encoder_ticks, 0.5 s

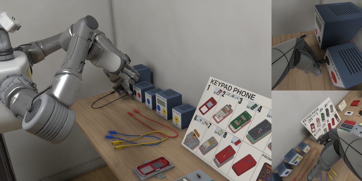R joints 36 93 9 130 -93 90 -54, 465 -300 331, 48 58 -66, 56 -78 -28, 104, tips 9 -10 133, 25 112 135, 7 113 135, -11 113 131. L joints 98 40 -101 99 -106 87 13, 619 127 39, 53 -15 -83, 15 -95 26, 0, tips 18 -42 123, 19 -61 124, 7 -47 73, -11 -45 65. Torso joints 621. Base. Camera 161 -1293 670, 31 87 -38, 93 -36 -8
2461,3101,2154,3527,985,3078,1434,104,9,-10,133,25,112,135,7,113,135,-11,113,131,3163,2508,902,3173,845,3043,2190,0,18,-42,123,19,-61,124,7,-47,73,-11,-45,65,621,0,0,2048

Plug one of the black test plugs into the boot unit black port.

2469,3100,2142,3524,983,3076,1434,104,9,-10,133,25,112,135,7,113,135,-11,113,131,3158,2507,902,3136,840,3031,2159,0,20,-59,115,22,-45,115,7,-47,73,-11,-45,65,621,0,0,2048
